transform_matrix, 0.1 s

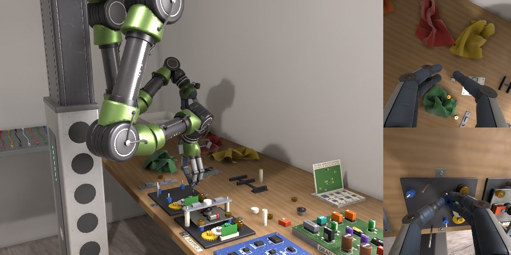R 244 -106 865, 2 -11 -99, 10 -99 11, 6, tips 0 -12 145, 12 11 147, -12 10 147. L 467 289 1005, 27 5 -96, 29 -96 3, 20, tips 0 20 146, 12 -18 147, -12 -18 147. Base. Camera -327 -1188 1330, 46 86 -22, 88 -47 -2
right matrix: 0.995 0.101 0.023 0.244 0.103 -0.989 -0.108 -0.106 0.012 0.110 -0.994 0.865; gripper: 0.006; thumb: 0.000 -0.012 0.145; index: 0.012 0.011 0.147; middle: -0.012 0.010 0.147
left matrix: 0.918 0.287 0.273 0.467 0.284 -0.957 0.050 0.289 0.276 0.031 -0.961 1.005; gripper: 0.020; thumb: 0.000 0.020 0.146; index: 0.012 -0.018 0.147; middle: -0.012 -0.018 0.147
base: 0.000 0.000 0.000

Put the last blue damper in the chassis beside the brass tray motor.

right matrix: 0.995 0.101 0.023 0.245 0.103 -0.989 -0.108 -0.105 0.012 0.110 -0.994 0.862; gripper: 0.000; thumb: 0.000 -0.007 0.143; index: 0.012 0.008 0.146; middle: -0.012 0.006 0.146
left matrix: 0.918 0.287 0.272 0.467 0.284 -0.957 0.051 0.289 0.275 0.031 -0.961 1.005; thumb: 0.000 0.019 0.146
